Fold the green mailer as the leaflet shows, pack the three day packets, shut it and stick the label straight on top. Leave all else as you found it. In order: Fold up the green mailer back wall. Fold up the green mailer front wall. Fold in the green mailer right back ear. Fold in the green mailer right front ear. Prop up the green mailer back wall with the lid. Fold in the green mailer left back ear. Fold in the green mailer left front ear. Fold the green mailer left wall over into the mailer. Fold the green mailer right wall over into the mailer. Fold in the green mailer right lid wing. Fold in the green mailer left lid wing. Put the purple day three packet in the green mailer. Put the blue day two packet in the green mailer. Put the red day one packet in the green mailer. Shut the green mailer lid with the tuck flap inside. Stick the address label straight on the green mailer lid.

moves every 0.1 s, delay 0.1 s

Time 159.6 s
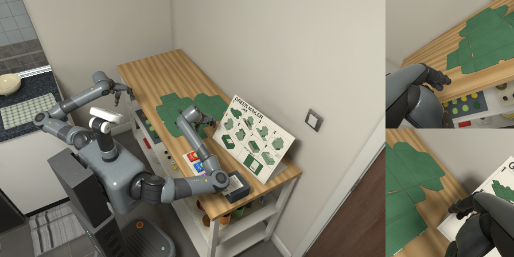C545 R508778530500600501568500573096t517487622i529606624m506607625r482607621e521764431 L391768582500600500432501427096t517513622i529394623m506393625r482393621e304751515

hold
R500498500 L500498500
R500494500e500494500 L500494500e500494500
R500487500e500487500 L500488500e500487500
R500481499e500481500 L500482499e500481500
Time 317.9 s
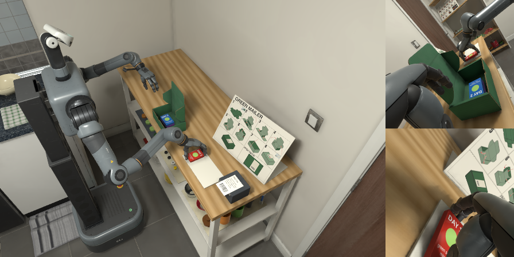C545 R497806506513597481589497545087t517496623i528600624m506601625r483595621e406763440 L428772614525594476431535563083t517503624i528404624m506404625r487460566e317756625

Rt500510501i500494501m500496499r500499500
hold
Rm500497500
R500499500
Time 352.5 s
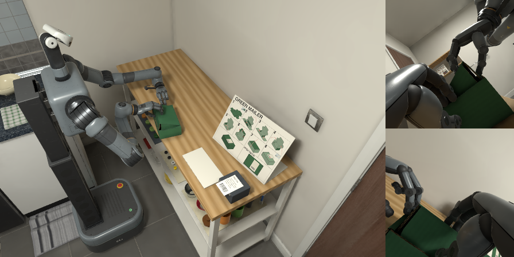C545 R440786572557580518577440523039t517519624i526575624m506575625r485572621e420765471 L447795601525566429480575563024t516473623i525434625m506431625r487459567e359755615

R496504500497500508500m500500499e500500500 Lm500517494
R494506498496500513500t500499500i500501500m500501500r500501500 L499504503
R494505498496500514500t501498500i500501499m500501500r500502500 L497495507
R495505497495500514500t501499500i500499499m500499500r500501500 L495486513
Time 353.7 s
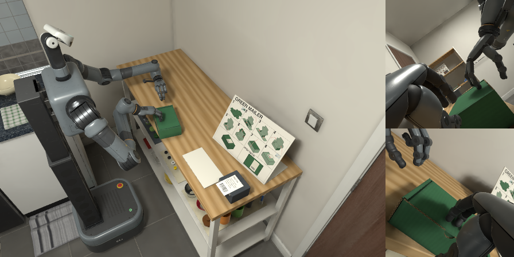C545 R434793565523597507593476528064t517507624i527586625m506589624r484587621e416767466 L444787608524567430478574563023t516473623i525433625m506434624r487459567e355753619

hold
Rm500501500
Rm500500501
hold
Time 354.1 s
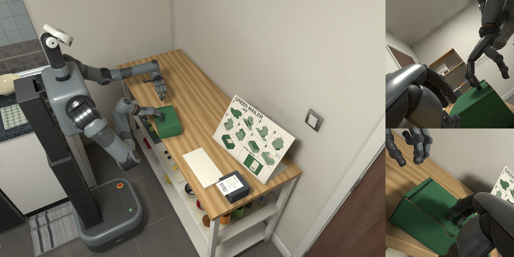C545 R434794565523597507593476528067t517506624i527588625m506591624r484588621e416767466 L444787608524567430478574563023t516473623i525433625m506434624r487459567e355753619

R501494500t500502500i500498500m500499500
R501485499t500507500i500495500m500498500r500497500e506497502
R502473497t501516499i499491500m500495500
R502465494500500499500t501523497i499487499m500492499r500496500
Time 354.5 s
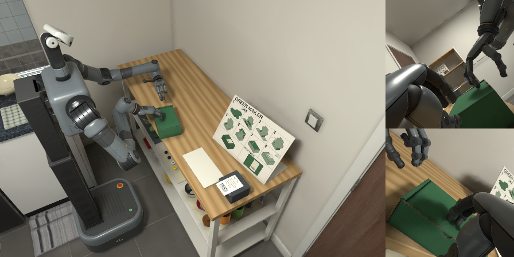C545 R434791565523597507593476528063t517508624i527586625m506590624r484587621e417767466 L444787608524567430478574563023t516473623i525433625m506434624r487459567e355753619

R502462488502500494500t500498500i500501500m500497500
R504461481504500488500t499492501i500504500
R505462477504500486500e511488480
R505463476504500486500i500501500m500498500r500499500e502493479
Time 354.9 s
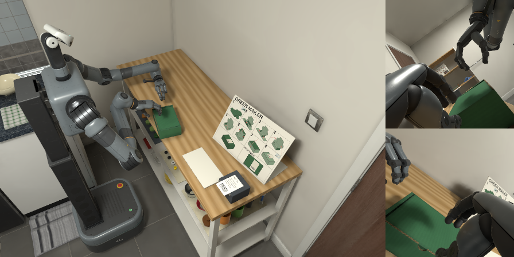C545 R436775560532594510590467528050t517516624i527581625m506585624r484583621e419765464 L444787608524567430478574563023t516473623i525433625m506434624r487459567e355753619

R504475484503500490500i500499500m500497500r500498500e495500485
R502490494m500497500e495502494
R500498500m500498500e499501499
R500501501500500499500e500501500
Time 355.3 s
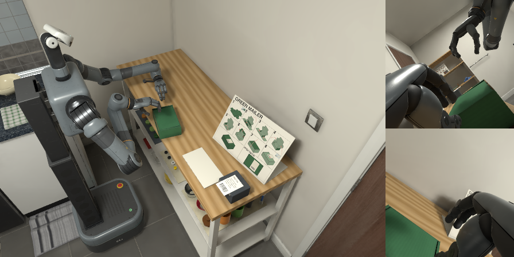C545 R438764553544589514585453526052t517513624i527581625m506582624r484582621e419763458 L444787608524567430478574563023t516473623i525433625m506434624r487459567e356753619

R500501500
R500500500500500500500
hold
Rt500498500i500502501m500497499
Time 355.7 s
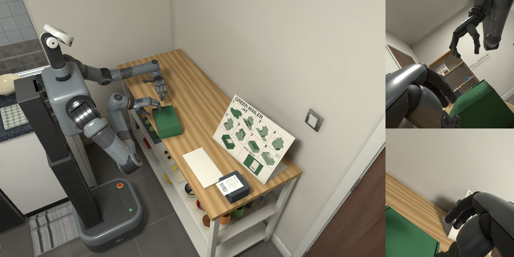C545 R438764553545588514584453526052t517513624i527581625m506581624r484581621e419763458 L444787608524567430478574563023t516473623i525433625m506434624r487459567e355754619

Rt500491501i501510502m500484492r501489497
Rt500482500i502518501m500469475r502471484
Rt501479498i502519498m500468461r503461460
Rt500483497i501513497m500480465r501473454
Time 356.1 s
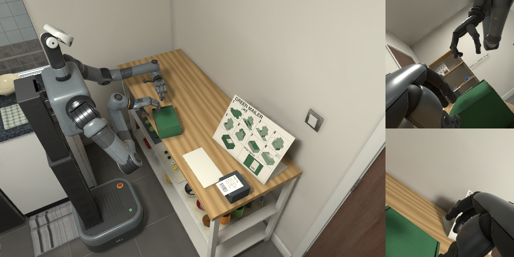C545 R438764553545588514584453526060t516500625i528597626m506556607r486559610e419763458 L444787608524567430478574563023t516473623i525433625m506434624r487459567e355754619

Rt500491498m500493480r500489469
Rt500496499m500498492r500498488
Rm500500495r500500494
Rm500501496
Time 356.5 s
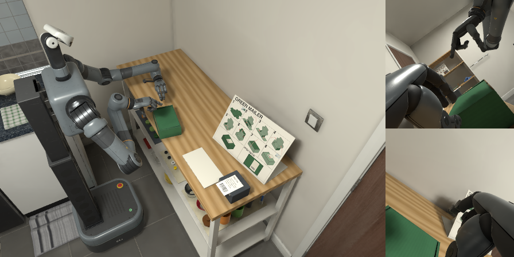C545 R438764553545588514584453526070t517487622i529604624m506543579r487540571e419763458 L444787608524567430478574563023t516473623i525433625m506434624r487459567e355754619

R501500500
R505500501501500500500m500500499
R511500504503500499500e497500497
R518500506504500498500e494502495
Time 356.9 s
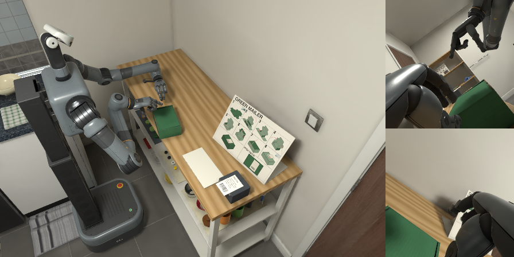C545 R439764553545588515584453526070t517487622i529604624m506544575r487540567e419763457 L444787608524567430478574563023t516473623i525433625m506434624r487459567e355753619

R526499507505500498500e493503494
R534499507506500497500e493503493
R541499505507500496500e491502491
R547499501508500495500e490502489
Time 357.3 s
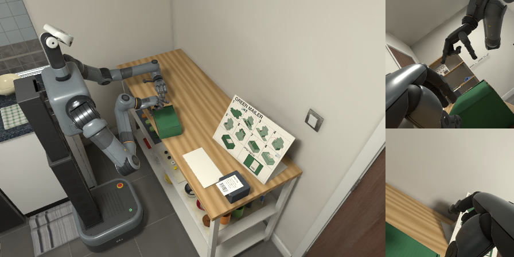C545 R452764557548585521583448522070t517487622i529604624m506544575r487540567e416764455 L444787608524567430478574563023t516473623i525433625m506434624r487459567e355753619

R554500495508500494500e488502487
R560501488507500493500e487503486
R564502479507500493500e485502485
R566503468506500493500e484501484
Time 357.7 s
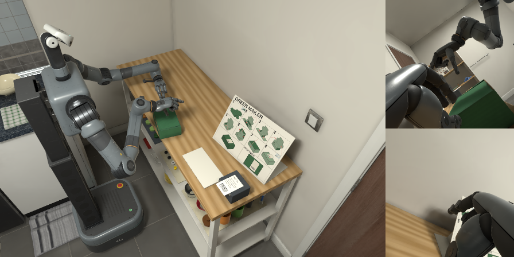C545 R476763554555578530578439516070t517487622i529604624m506544575r487540567e410765449 L444787608524567430478574563023t516473623i525433625m506434624r487459567e355753619

R566504457505500493500e483501483
R563506446504500493500e482500482
R559507435503500493500e481499482
R552507425502499494500e480499482
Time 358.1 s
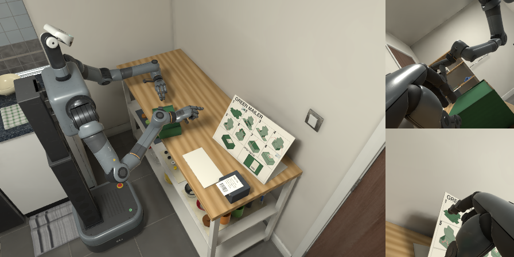C545 R501765537561571534572432512070t517487622i529604624m506544575r487540567e405765444 L444787608524567430478574563023t516473623i525433625m506434624r487459567e355753619

R544508417501499494500e479499483
R534507412500499495500
R524506411500499496500
R514504411500499496500
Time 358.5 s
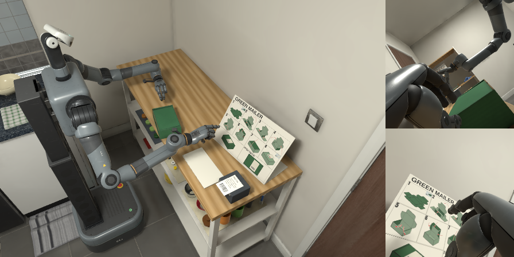C545 R521768498566565536566426513070t517487622i529604624m506544575r487540567e395763434 L444787608524567430478574563023t516473623i525433625m506434624r487459567e355753619

R505503413499499497500
R498500418499499497500e483495489
R492498425e484497492
R487499434499499499500e485497492
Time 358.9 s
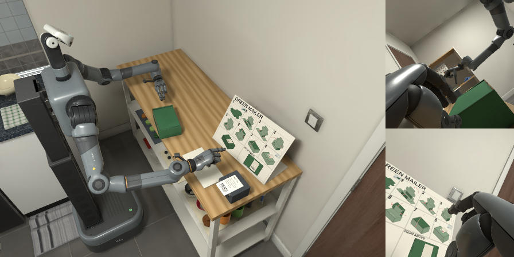C545 R522769460569563537562423514070t517487622i529604624m506544575r487540567e387761428 L444787608524567430478574563023t516473623i525433625m506434624r487459567e356753619

R486497443499499498500e488495492
R486496453e490495493
R487496463500499499500e492496494
R490497474e495498496
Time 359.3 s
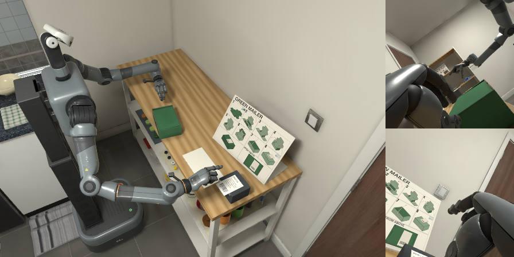C545 R516768437570562537561422516070t517487622i529604624m506544575r487540567e383759425 L444787608524567430478574563023t516473623i525433625m506434624r487459567e356753619

R494498485e497498498
R498499494e499499499
hold
R500500501
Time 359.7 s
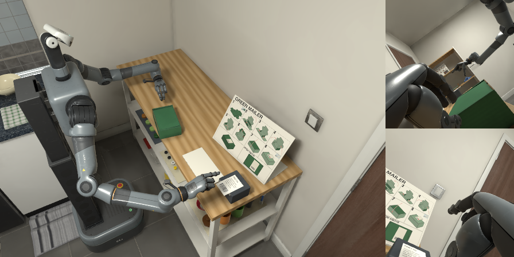C545 R513767431569561537560422516070t517487622i529604624m506544575r487540567e382759425 L444787608524567430478574563023t516473623i525433625m506434624r487459567e355753619

hold
hold
hold
R499500500
R498499499
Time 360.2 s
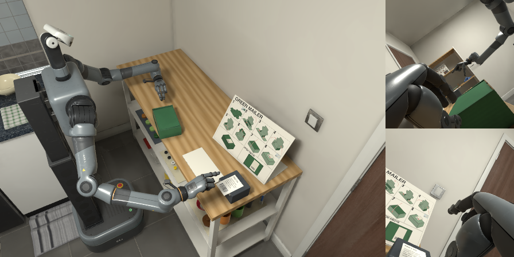C545 R513767432569561537560422516070t517487622i529604624m506544575r487540567e382759425 L444787608524567430478574563023t516473623i525433625m506434624r487459567e355753619

R498498499
hold
hold
hold
R500504500501500499500t500501500i500499500 L508492500508499503500t501499500i500501500
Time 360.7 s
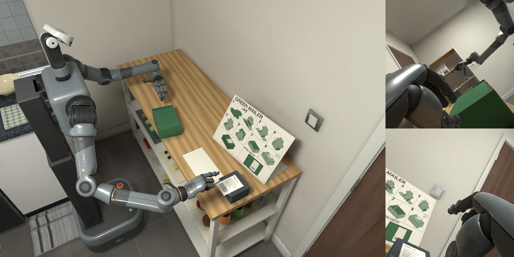C545 R513767431569561537560422516070t517487622i529604624m506544575r487540567e381758424 L444787608524567430478574563023t516473623i525433625m506434624r487459567e355753619

R501508501503501499500t500505502i500495502m500500499r500500499 L515485500515499506500t501495499i500503499m500502499r500500499
R501510501504502499500t500503501i500499500 L518481500518499506500t500499500i500501500m500501500r500501500
R502510500503502499500t500507502i500497500 L519482500518498507500t500497500i500502500m500502500r500500499
R501510501503501498500t500504501i500498500 L519482499519498507500t500502501i500499501m500499501r500500501
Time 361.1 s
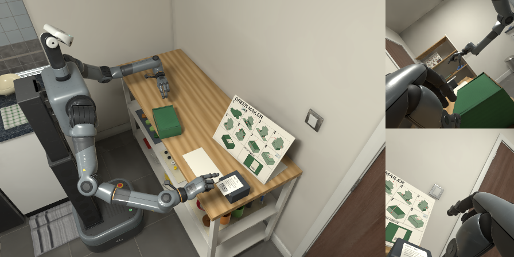C545 R513770432571559539559420512065t517491623i528600625m506544574r487540566e382762428 L450782609519582446472557577020t517471623i525435624m506435624r487460566e357749623

R501510501504501498500t500501500i500499500m500500501r500500501 L518482500519499507500t500497500i500502500m500501500r500500499
R502509501504502499500t500504500i500496500 L518482500518499506500t500500501m500501500r500500501
R501509501503502499500t500503501i500497501m500500499r500500499 L519483499518499506500t500498500
R501510501503501499500t500502500i500500499m500500499r500500499 L519483499518498507500t500495499i500504499m500504499r500500498
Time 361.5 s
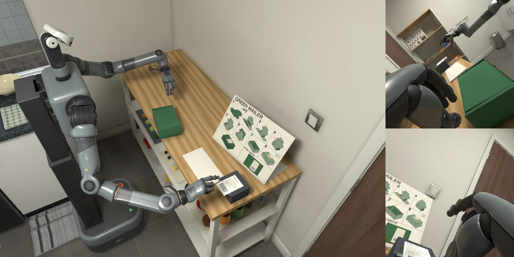C545 R514774432573555540558419506057t517496624i528596626m506544575r487540567e383765433 L458775609511595471466531589017t517470624i525436625m506436624r487460566e364741625

R501510501504501499500t500503499i500498499m500500501r500499500 L517484499517498506500t500499500i500501500m500501500r500499500
R502509501504502499500t500507499i500494499m500500501r500500501 L510490500511499504500t500501500r500500501
R501509501504502499500t500504499i500495500 L503497500
R501509501503502498500t499505500i499494500
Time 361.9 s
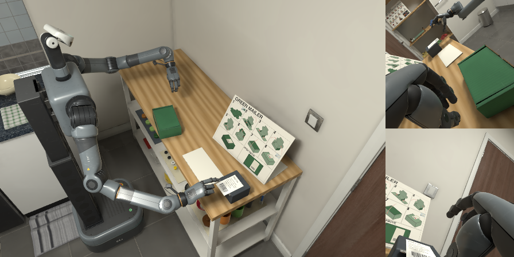C545 R515778432575552541557417500050t517501624i528591625m506544575r487540567e384768437 L464770610504599490462510592015t517468623i525438624m506437624r487460567e370735624

R501509501503501498500t499505500i499494500
R501509501503501499500t500506500
R501510501504502499500i499495500
R501510501504502499500t500504500i499495500
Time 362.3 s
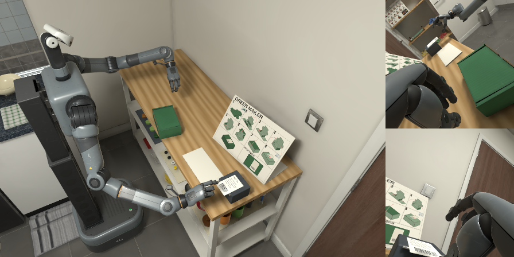C545 R515782433577548542555416495041t517507623i527585625m506544575r487540567e386770442 L463770610504599490462511592016t517469623i525437625m506437624r487460567e369735624

R502509501503501499500t500504500i500495500
R501509501503501499500i500495500
R501509501504502498500t500505500i500495500
R501510500504502498500t500503500i500495500
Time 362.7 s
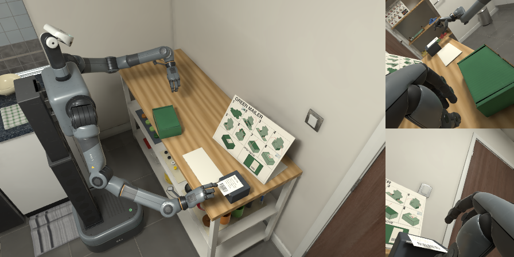C545 R516786433579544543553416490034t517511623i526579625m506544575r487540567e388771445 L463770610504599490462511592016t517469623i525437625m506437624r487460567e369735624

R502509501503502499500t500505500i500495500
R501510502503502499500i500495500
R502510502503501499500t500506500i500495500
R505508503503501499500t500504500i500496500
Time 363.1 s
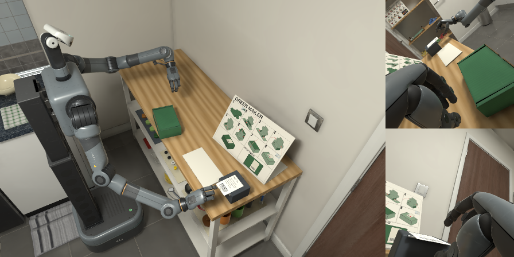C545 R517791434581540543550415484025t517516623i526572625m506544575r487540567e391772449 L463770610504599490462511592016t517469623i525437625m506437624r487460567e369736624

R508507504502501499500t500506500i500495500
R512505506t500504500
R516503508t500504500i500496500
R518501509t500504500i500497500
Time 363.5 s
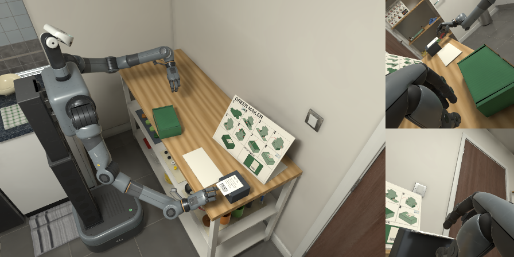C545 R521793436582538543549415481017t517522624i525567625m506544575r487540567e396772451 L463770610504599490462511592016t517469623i525437625m506437624r487460567e369735624

R516500508t500504500
R509499505t500504500
Ri500497499m500500499r500500499
Rt500506499i499493498m500500497r500500497 L500499500
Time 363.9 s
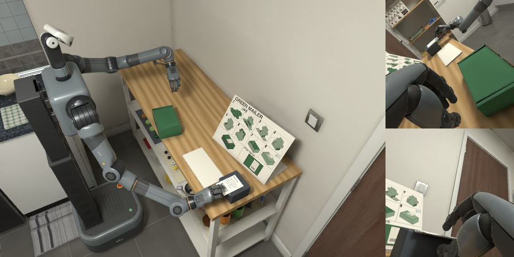C545 R526793439582538543549415481012t517526624i525565625m506544575r487540567e401771452 L463770610504599490462511592016t517469623i525437625m506437624r487460567e369735624

Rt500504500i500498500m500499500r500499500
R500500500t500504500i500498501m500500501r500500501
Rt500503500i500499501
Rt500504500i500496500
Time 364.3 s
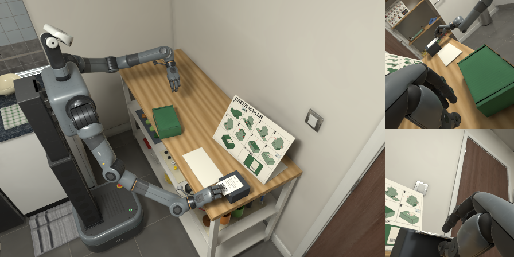C545 R526793439582538543549415481005t517531623i525561625m506543574r487540566e400771452 L463770610504599490462511592016t517469623i525437625m506437624r487460567e370735624

Rt500504500i500495500
Rt500504500i500496500
R500500500t500504500i500495500
Rt500504500i500495500
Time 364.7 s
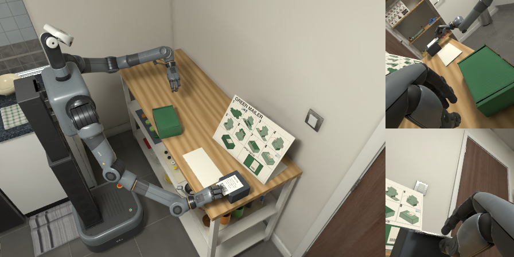C545 R526793439582538543549415481000t517536623i524556625m506544575r487540567e401771452 L464770610504599490462511592016t517469623i525437625m506437624r487460567e370735624

Rt500504500i500495500
Rt500504500i500500499
Rt500502499i500496498
Rt500506498i499492497m500500498r500500498
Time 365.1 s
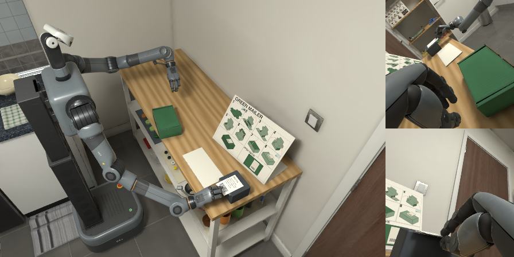C545 R526793439582538543549415481000t517538624i524554625m506544575r487540567e401771452 L463770610504599490462511592016t517469623i525437625m506437624r487460567e370735624

Rt501509497i499488496m500500497r500500497
Rt501510497m500500497r500500497
Rm500500497r500500497
Rm500500497r500500497
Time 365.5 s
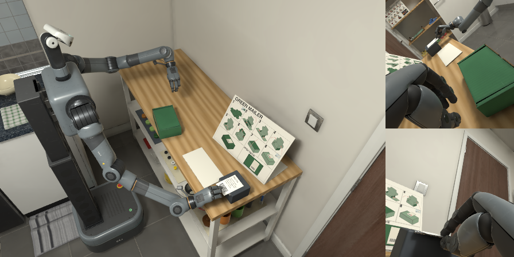C545 R526793439582538543549415481000t517539623i524552625m506544572r487540564e401771453 L463770610504599490462511592016t517469623i525437625m506437624r487460567e370735624

Rm500500497r500500497
Rm500500497r500500497
Rm500500497r500500497
R500499500t501506498i499493497m500500497
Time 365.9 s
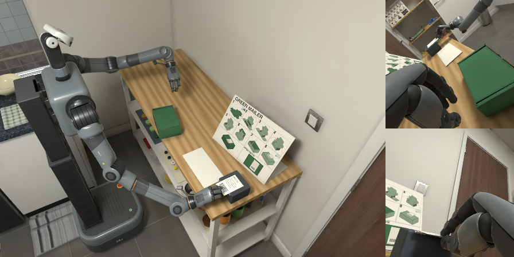C545 R526793439582538543549415481000t517539623i524552625m506544568r487540560e401771453 L463770610504599490462511592016t517469623i525437625m506437624r487460567e370735624

R498491499t501503499i499496499m500500497r500501499
R496482499m500500499r500502500
R493476499i499495498m500500501e485504498
R490471500t501505498e482504497
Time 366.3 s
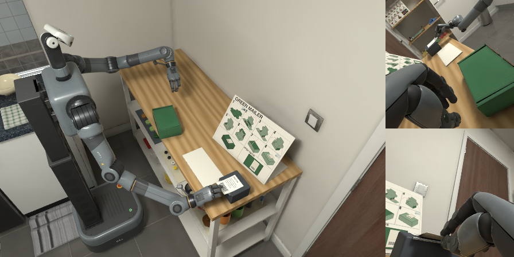C545 R526789439582538543550415481000t517540623i524551625m506544565r487542558e397772452 L464770610504599490462511592016t517469623i525437625m506437624r487460567e370735624

R488468502t501503499i500497499r500500501
R487468505501500500500m500500501
R483470510500501501500
R478473515499501502500
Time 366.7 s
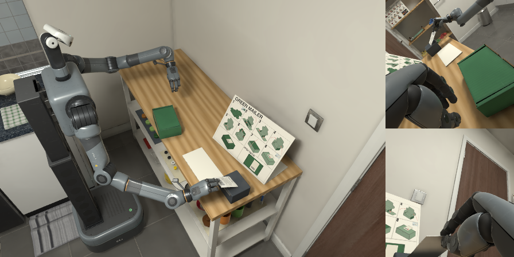C545 R520775440582539543550416481000t517540623i524551625m506544567r487542559e386773449 L464770610504599490462511592016t517469623i525437625m506437624r487460567e370735624

R470478523497503506500t501504499i499496498
R463484531496505510500t502505498i500494497m500500499
R458487535496506511500t502506498m500501498r500500499
R458488537495505511500t502507498i500493497r500500498
